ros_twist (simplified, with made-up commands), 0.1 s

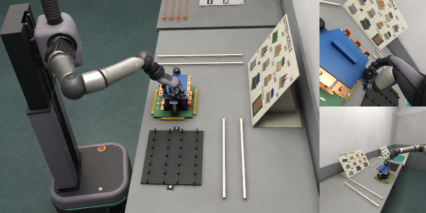R 499 -290 118, -2 0 -100, 97 -26 -2, 33, tips 12 16 104, 20 61 105, 6 62 105, -8 35 50. Base. Camera 451 -1626 1263, -1 74 -67, 99 -8 -9

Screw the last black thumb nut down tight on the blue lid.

twist: {linear: {x: 0.003, y: -0.002, z: -0.003}, angular: {x: 0.00, y: 0.01, z: 1.81}}
gripper: {position: 0.033}
thumb: {thumb_x: 0.000, thumb_y: 0.000, thumb_z: 0.000}
index: {index_x: 0.000, index_y: 0.000, index_z: 0.000}
middle: {middle_x: 0.000, middle_y: 0.000, middle_z: 0.000}
ring: {ring_x: 0.000, ring_y: 0.000, ring_z: 0.000}
cmd_vel: {linear: {x: 0.000, y: 0.000}, angular: {z: 0.00}}
